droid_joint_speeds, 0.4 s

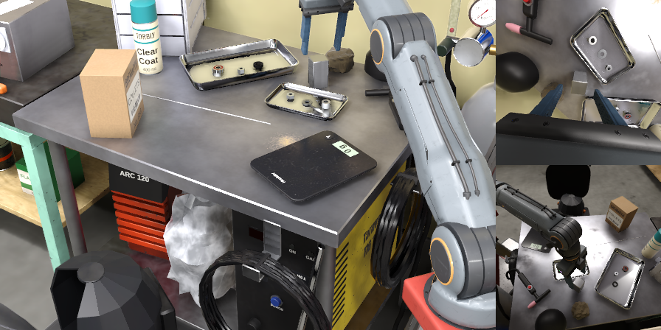R joints 95 54 35 1 78 -1, 23 -839 117, -1 -21 -98, 100 -6 1, 78. Torso joints 474. Camera 679 710 916, -23 -79 -57, -95 30 -3

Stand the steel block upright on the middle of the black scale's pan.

[0.00, 0.02, 0.06, 0.00, -0.08, 0.00, 0.39, 0.000]
